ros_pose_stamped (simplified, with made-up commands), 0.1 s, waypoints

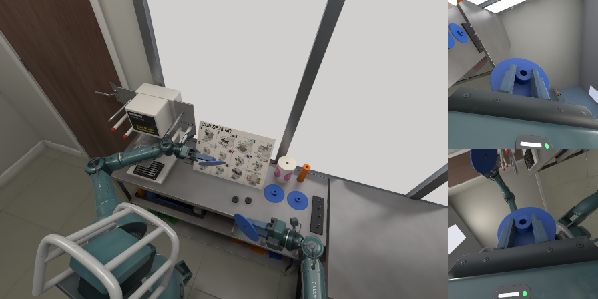R 427 -30 316, -44 86 -27, 3 -29 -96, 31. L 470 274 335, 57 -82 3, -44 -28 85, 29. Base. Camera 162 -208 1077, 40 51 -76, 81 -59 3
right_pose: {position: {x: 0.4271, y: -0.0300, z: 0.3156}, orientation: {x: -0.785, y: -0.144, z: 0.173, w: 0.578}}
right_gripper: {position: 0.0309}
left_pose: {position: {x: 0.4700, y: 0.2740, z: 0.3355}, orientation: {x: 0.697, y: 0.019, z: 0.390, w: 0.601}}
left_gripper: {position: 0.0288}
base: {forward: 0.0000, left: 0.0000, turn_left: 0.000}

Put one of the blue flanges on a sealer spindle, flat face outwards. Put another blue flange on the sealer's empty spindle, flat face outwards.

right_pose: {position: {x: 0.4274, y: -0.0303, z: 0.3158}, orientation: {x: -0.785, y: -0.144, z: 0.172, w: 0.578}}
right_gripper: {position: 0.0000}
left_pose: {position: {x: 0.4272, y: 0.2773, z: 0.3285}, orientation: {x: 0.779, y: 0.006, z: 0.327, w: 0.535}}
left_gripper: {position: 0.0000}
base: {forward: 0.0003, left: -0.0006, turn_left: 0.000}
